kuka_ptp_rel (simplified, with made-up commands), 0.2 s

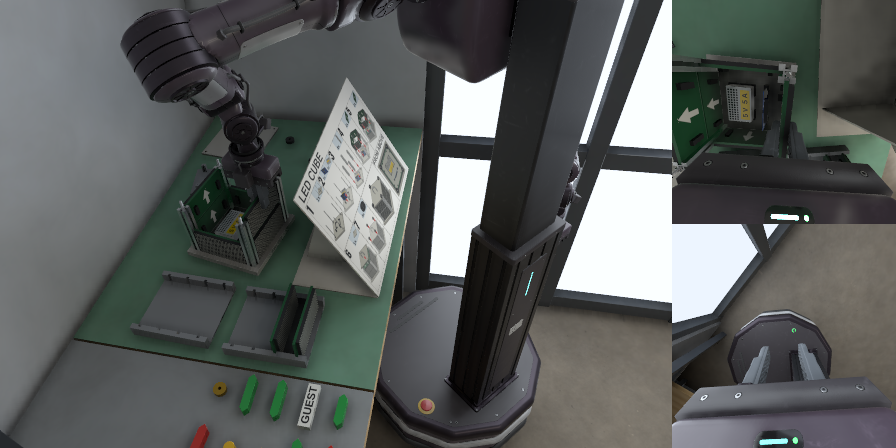R joints -2 15 -128 26 11 -15 -146, -40 -258 592, 0 0 -100, -100 0 0, 40. L joints 33 90 -77 117 -49 -19 51, 268 391 962, 0 0 -100, -86 -50 0, 11. Torso joints 940. Base. Camera -521 695 1724, 59 -37 -72, -59 -80 -8

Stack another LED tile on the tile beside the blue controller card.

L: PTP_REL {A1 -0.72, A2 -1.19, A3 -0.50, A4 -1.27, A5 1.18, A6 -0.53, A7 -0.65}
L: GRIP(0.0)
